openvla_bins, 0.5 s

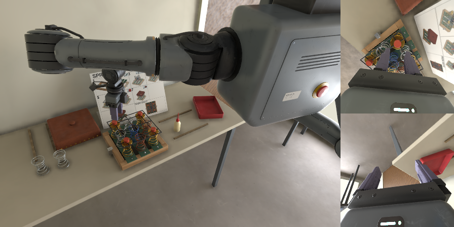R 424 0 1098, -17 53 83, -98 -12 -12, 94. L -234 2 953, -10 77 63, 20 -60 77, 40. Base. Camera 773, 5 -78 -62

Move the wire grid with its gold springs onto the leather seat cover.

128 128 128 128 128 128 255 182 133 114 128 132 123 109 128 128 128
